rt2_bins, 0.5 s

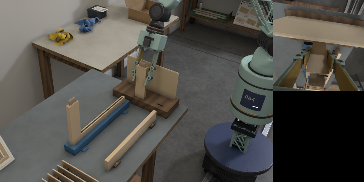R 616 -491 161, 42 1 -91, 0 100 1, 55. Base. Camera 1771 169 1037, -70 -41 -58, -54 84 5

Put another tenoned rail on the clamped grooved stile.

0 130 126 162 128 128 119 189 128 128 128
